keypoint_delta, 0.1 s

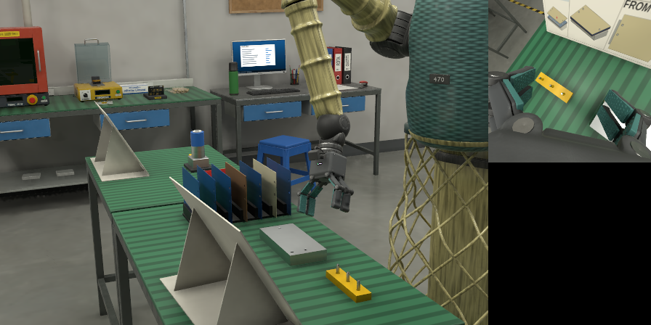R 181 501 1433, -18 83 -52, -59 33 73, 112. Base. Camera 1468, -1 25 97, 100 2 0

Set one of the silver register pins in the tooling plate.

R514516496508505502471484489 B500500500
